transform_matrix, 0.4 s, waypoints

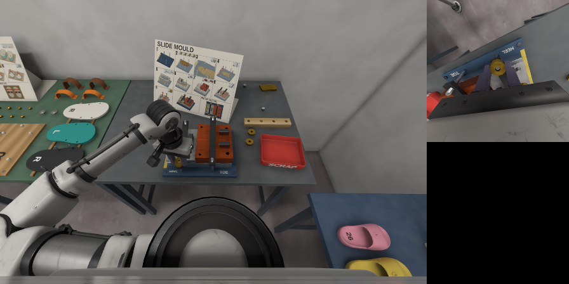R 538 122 80, 0 0 -100, 22 98 0, 31. Base. Head 0 54. Camera 243 0 608, 58 0 -81, 0 -100 0
matrix: -0.976 0.216 -0.005 0.538 0.216 0.976 0.001 0.122 0.005 0.000 -1.000 0.080; gripper: 0.031
base: 0.000 0.000 0.000
head: 0.001 0.949

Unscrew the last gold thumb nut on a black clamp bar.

matrix: -0.741 -0.671 0.004 0.538 -0.671 0.741 0.009 0.122 -0.009 0.004 -1.000 0.081; gripper: 0.000
head: -0.001 0.948
